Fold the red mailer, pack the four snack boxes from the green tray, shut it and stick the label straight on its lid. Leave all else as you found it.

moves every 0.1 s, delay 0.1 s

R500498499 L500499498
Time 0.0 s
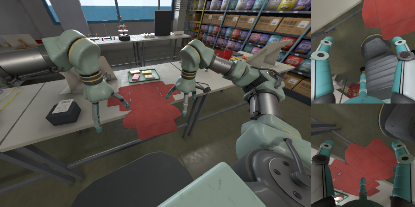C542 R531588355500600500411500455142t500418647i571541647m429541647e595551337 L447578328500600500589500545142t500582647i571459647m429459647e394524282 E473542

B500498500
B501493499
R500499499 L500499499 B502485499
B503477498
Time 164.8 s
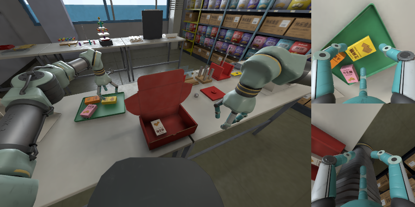C543 R570586323500600499546499411044t500470646i526515647m475515647e628532283 L417605396499600508599500514085t500551647i544475646m457475646e407545321 E500542

hold
hold
hold
L501499497
hold
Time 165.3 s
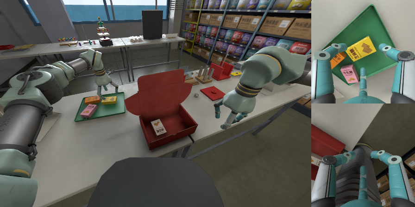C543 R570586323500600500546500411044t500470646i526515647m475515647e628532283 L417605396498600509599500514085t500551647i544475646m457475646e406545321 E500542

hold
hold
L500511498
L500522498
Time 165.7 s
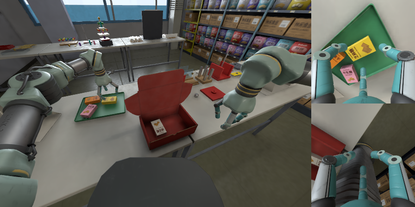C543 R570586323500600500546500411044t500470646i526515647m475515647e628532284 L417605396498600509599500514085t500551647i544475646m457475646e406545321 E500542

L500529498
L500527499500499500500
L500522499
L501517498
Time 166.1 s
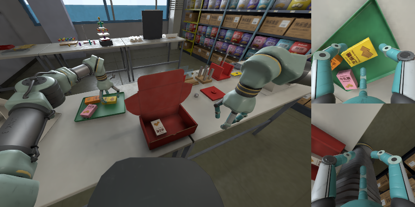C543 R570586323500600500546499411044t500470646i526515647m475515647e628532284 L417614396498600509599500514085t500551647i544475646m457475646e406550321 E500542

L500509498
hold
hold
Lt500496500i496502500m504502500
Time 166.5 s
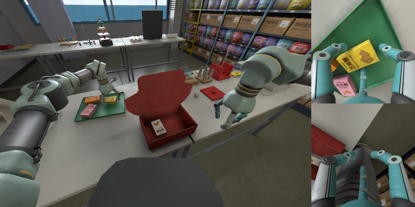C543 R570586323500600500546500411044t500470646i526515647m475515647e628532284 L418619396498600509599500515085t500551647i544475646m457475646e406553321 E500542

L500499498t500495500i495502500
Lt500495500i495502500m505502500
Lt500495500i496502500m504502500
Lt500495500i496503500m504502500
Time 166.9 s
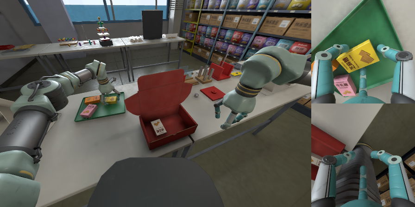C543 R570586323500600500546500411044t500470646i526515647m475515647e628532284 L418619396498600509599500515076t500546647i540477646m461477646e406553321 E500542

Lt500495500i496503500m504503500
Lt500495500i496503500m504502500
Lt500495500i496502500m504502500
Lt500494500i496502500m504502500
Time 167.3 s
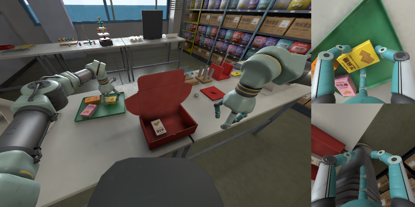C543 R570586323500600500546500411044t500470646i526515647m475515647e628532284 L418619396498600509599500515065t500540647i536480647m465480646e406553321 E500542

Lt500499500i499500500m501500500
Lt500496499i494504499m506504499
Lt500492497i488507497m511507497
L500497498t500489497i485509496m515509496
L500489498m514507496
L500478497i486507496
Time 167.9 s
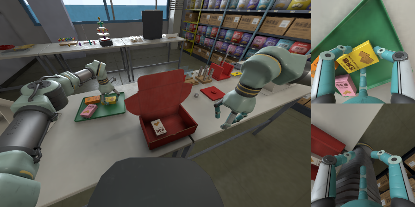C543 R570586323500600500546500411044t500470646i526515647m475515647e628532284 L418619396498600508599500515059t500537646i533481646m467481646e406553321 E500542

L501464491500501500500
L503458482500502500500
L505466467499507500500
L507480453498512500500
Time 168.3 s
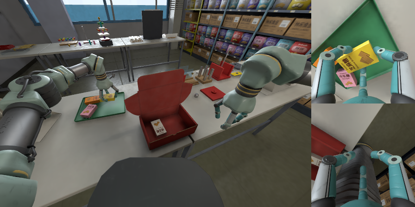C543 R570586323500600499546499411044t500470646i526515647m475515647e628532283 L418609393498600509599501513059t500536646i533481646m467481646e402546319 E500542

L508490443497516500500
L510492439497518500500
L510492437497518500500
L511492437497518500500
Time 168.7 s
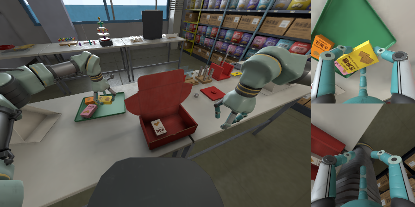C543 R570586323500600500546500411044t500470646i526515647m475515647e628532284 L421603375499600507600501496059t500536646i533481646m467481646e387541309 E500542

L511493437497518500500
L511492437497519500500
L511493437496519500500
L511492438497519500500
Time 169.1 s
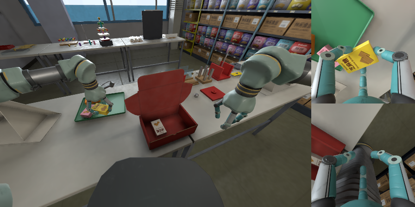C543 R570586323500600500546499411044t500470646i526515647m475515647e628532284 L425601353500600504596501473059t500536646i533481646m467481646e377538299 E500542

L516493441497519500500
L522492447497520500500
L527494460498518500500
L530495475499515500500
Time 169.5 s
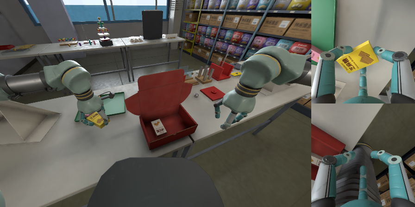C543 R570586323500600500546499411044t500470646i526515647m475515647e628532284 L431598332500600501587501451059t500536646i533481646m467481646e372537293 E500542

L530496485499513500500
L530496488499512500500
L529496488499512500500
L529496488500512499500
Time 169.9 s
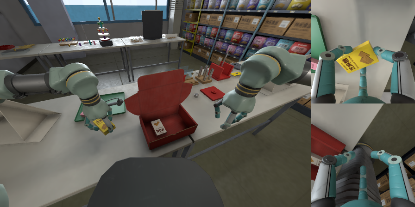C543 R570586323500600499546499411044t500470646i526515647m475515647e628532284 L441597324500600500577500436059t500536646i533481646m467481646e376535298 E500542

L529496488500512499500i486506496m514506496
L530496488500512499500
L538497492500514500500
L548497498501516500500
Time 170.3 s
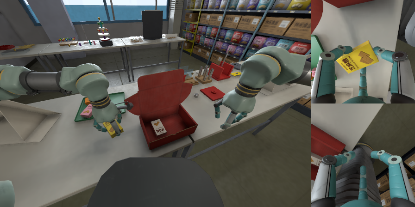C543 R570586323500600500546499411044t500470646i526515647m475515647e628532284 L452596320500600500566500425059t500536646i533481646m467481646e384534305 E500542

L557497506502518499500
L560497511502518499500e555498532
L559497515502517499500e556499528
L557498516502514498500e555500523
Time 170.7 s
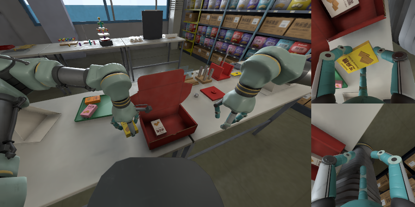C543 R570586323500600500546499411044t500470646i526515647m475515647e627532284 L471596321500600501549501413059t500536646i533481646m467481646e401532316 E500542

L554499518502509498500e553502519
L552500519502504498500
L550500520
L549500520502500499500
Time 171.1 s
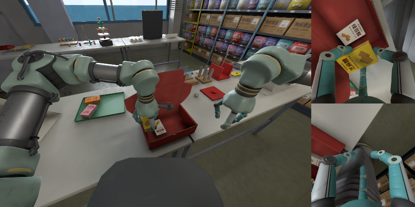C543 R570586323500600500546500411044t500470646i526515647m475515647e627532284 L492596328502600503537502407059t500536646i533481646m467481646e420532324 E500542

L548501520502500499500
L548501521
L549500521502500499500m515505496
L548500520
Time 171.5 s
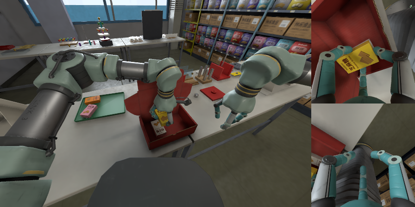C543 R570586323500600500546500411044t500470646i526515647m475515647e627532284 L510596336503600504537503407059t500536646i533481646m467481646e438532327 E500542

L535500514502500499500
hold
L503498501
L498498499
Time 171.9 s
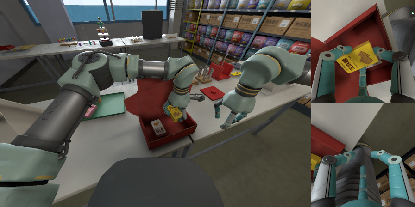C543 R570587323500600500546500411044t500470646i526515647m475515647e627532284 L523597342503600506537504407059t500536646i533481646m468480646e452533326 E500542

hold
hold
Li484506496m514507496
hold
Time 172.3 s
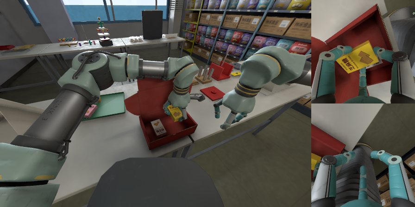C543 R570586323500600500546500411044t500470646i526515647m475515647e627532284 L523597342504600506537504407059t500536646i533481646m468480646e452533326 E500542

L498498499
hold
hold
hold
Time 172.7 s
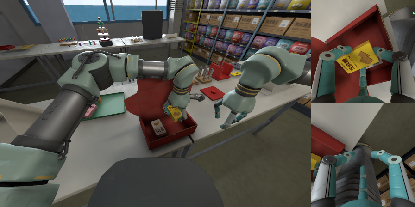C543 R570586323500600500546500411044t500470646i526515647m475515647e627532284 L523597342504600506537504407059t500536646i533480646m467481646e452533326 E500542

L499514499
L498529499
L497540498
L497539499e499530504
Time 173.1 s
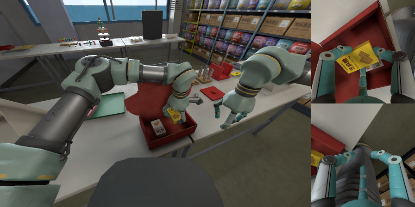C543 R570586323500600500546500411044t500470646i526515647m475515647e627532284 L523603342503600506537504407059t500536646i533480646m467481646e452536327 E500542

L498534499t500492498m515506496e499527503
L499527499e501523502
L499518499
L499513499t500494498i488505497m512504497
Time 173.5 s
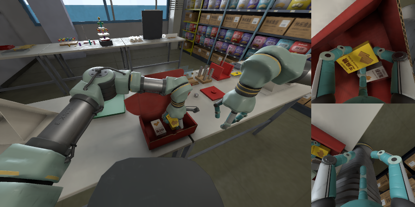C543 R570586323500600500546500411044t500470646i526515647m475515647e627532284 L523616342504600506537504407059t500536646i533480646m468481646e451545328 E500542

L499506499t500498499i496502499m504501499
Lt500501500i501500500m499500500
L499499499t500502500i502499500m498499500
Lt500503500i502498500m498499500
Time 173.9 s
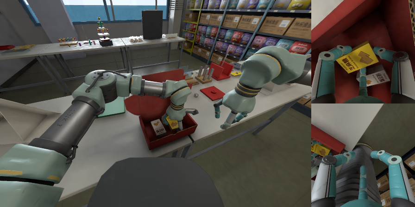C543 R570586323500600500546500411044t500470646i526515647m475515647e627532284 L523618342504600506537504407062t500537646i535480647m466480646e452548328 E500542

Lt500504500i503498500m497498500
Lt500506500i504497500m496497500
Lt500505500i503499500m497498500
hold
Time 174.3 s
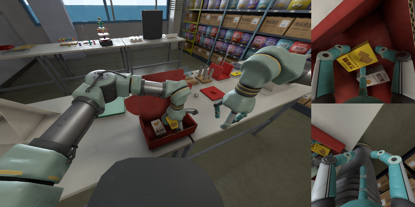C543 R570586323500600500546500411044t500470646i526515647m475515647e627532284 L522618342504600506537504407071t500542646i538478647m463478646e452548328 E500542

hold
L499497499
L499487499
L499474499
L499459499
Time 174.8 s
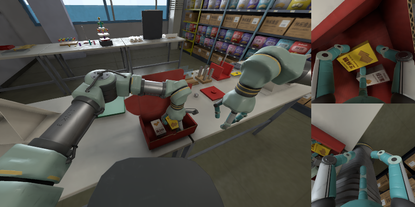C543 R570586323500600500546500411044t500470646i526515647m475515647e627532284 L522617342504600506537504407073t500544646i539478647m462477646e452547328 E500542

L497450497t500505500i503498500m496498500
L485456492499497500500t500507500i505497500m494497500
L470469486499495500500
L455483481498492501500
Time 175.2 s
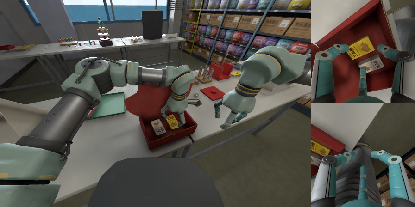C543 R570586323500600500546500411044t500470646i526515647m475515647e627532284 L521602342504600506538504407080t500548646i541476647m459476646e449536327 E500542

L448490478497491501500e452496498
L444493476497490502500e451501497
L444495475497489502500e448501494
L445494475497489501500e449500491
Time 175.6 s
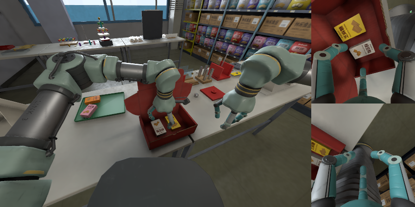C543 R570586323500600500546500411044t500470646i526515647m475515647e627532284 L504597334502600504547502412086t500551646i544475647m456474646e433533326 E500543

L445495476497489501500e450501488
L444495478497484501500
L443497480498478501500
L442498482499471501500
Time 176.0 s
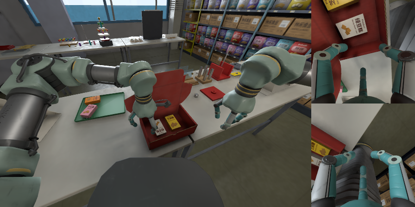C543 R570587323500600500546500411044t500470646i526515647m475515647e627532284 L484596326501600501560500420086t500551646i544475647m456474646e413534322 E500542

L442498483500468501500
L442499487500466500500
L442500493500465500500
L442501504499465500500
